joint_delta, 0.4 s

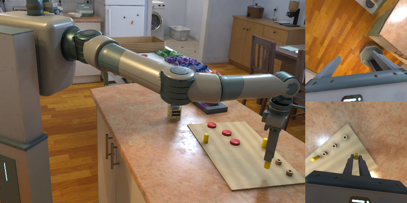R joints 102 114 -96 61 -97 91 45, 107 -936 93, 0 0 -100, -99 14 0, 19. L joints -28 130 40 122 123 -77 51, 457 311 306, 0 0 -100, 0 -100 0, 128. Torso joints 765. Base. Camera -928 -935 668, 85 36 -39, 41 -91 5

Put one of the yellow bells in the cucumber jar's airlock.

R493482558668503573680481 L502501501498503497499500 T497
